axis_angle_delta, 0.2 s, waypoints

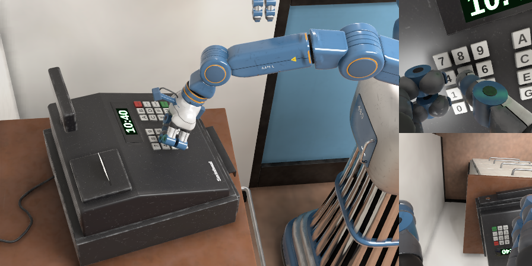R 503 -116 375, 0 0 -100, 0 100 0, 115, tips 0 -72 116, 15 70 117, -15 70 117. L 751 151 190, 50 9 -86, 3 -100 -9, 6, tips 0 1 114, 15 -28 95, -16 -28 95. Camera 851 1194 1363, -11 -66 -75, -99 12 5

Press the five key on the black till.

right position: 0.0 0.0 0.0
left position: 0.2 0.0 -0.6; rotation: -0.97 -0.17 -0.18 0.2; gripper: 0.6; thumb: 0.0 -0.1 -0.1; index: 0.0 0.1 0.1; middle: 0.0 0.0 0.0
